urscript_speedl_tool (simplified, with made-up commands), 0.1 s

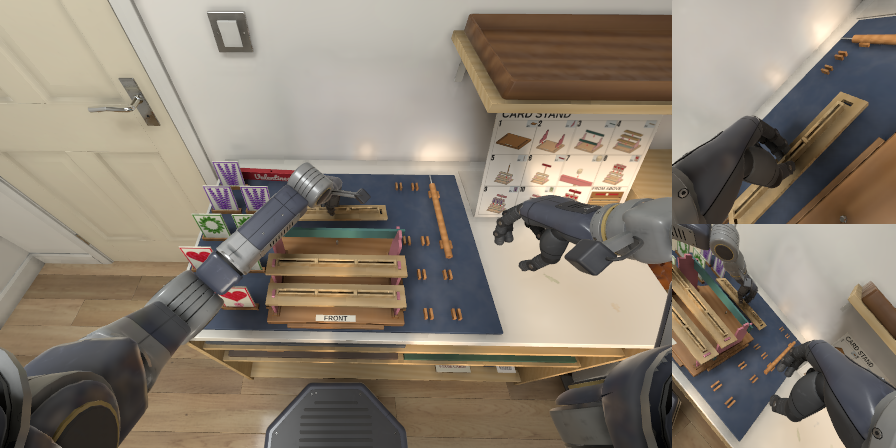R 290 402 233, 0 100 -1, -29 1 96, 36, tips 15 22 124, 24 72 125, 6 72 125, -10 40 66, -21 39 60. L -10 615 489, 0 100 0, -22 0 -98, 7, tips 16 -37 124, 21 -60 126, 5 -57 125, -13 -52 121, -28 -54 109. Base. Head 0 54. Camera 682, 0 82 58, 100 0 0

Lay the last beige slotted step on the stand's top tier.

right: speedl(in_tool([0.000, 0.000, 0.000, 0.00, 0.00, 0.00]), a=5)
right: rq_move(160)
right: set_thumb([0.000, 0.000, 0.000])
right: set_index([0.000, 0.000, 0.000])
right: set_middle([0.000, 0.000, 0.000])
right: set_ring([0.000, 0.000, 0.000])
right: set_little([0.000, 0.000, 0.000])
left: speedl(in_tool([0.004, 0.029, -0.051, 0.00, 0.00, 0.00]), a=5)
left: rq_move(255)
left: set_thumb([-0.011, 0.010, 0.005])
left: set_index([0.000, 0.000, 0.000])
left: set_middle([0.000, 0.000, 0.000])
left: set_ring([0.000, 0.000, 0.000])
left: set_little([0.000, 0.000, 0.000])
set_base([0.000, 0.000, 0.00])
set_head([0.00, 0.00])
